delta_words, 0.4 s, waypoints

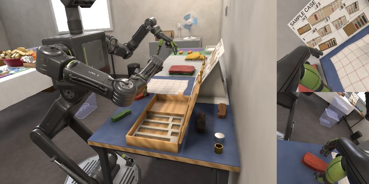R -21 410 1009, -5 100 7, -61 -9 79, 50, tips 15 15 124, 23 80 125, 6 79 125, -10 40 66, -22 39 60. L 167 248 1265, 0 100 0, -94 0 35, 96, tips 15 12 123, 23 -106 124, 6 -106 125, -10 -40 67, -21 -39 60. Base. Camera 446, -3 37 93, 100 9 0

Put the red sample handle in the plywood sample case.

R right 1 down 10 tipaway 0 close 2t500503500i500497500m500498500r500500500l500500500 L left 1t500500500i500500500r500500500l499500501 B500500500
